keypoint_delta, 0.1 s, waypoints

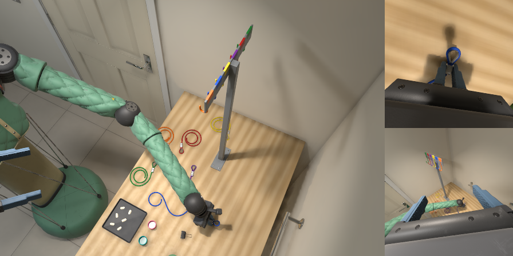R -382 648 252, 83 36 42, 47 -6 -88, 110. L 56 1479 324, 35 92 -16, -42 0 -91, 15. Camera 2390, -2 87 49, 100 2 0

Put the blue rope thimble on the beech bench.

R500500500500500500500500500 L500510501506501513493501486
